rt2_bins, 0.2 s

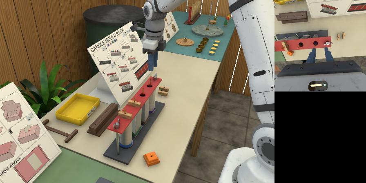R 547 -290 225, 0 0 -100, 10 -99 0, 30. Base. Camera 150 509 686, 42 -72 -55, -86 -51 1

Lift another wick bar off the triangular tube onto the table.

0 124 166 131 128 128 128 186 128 128 128
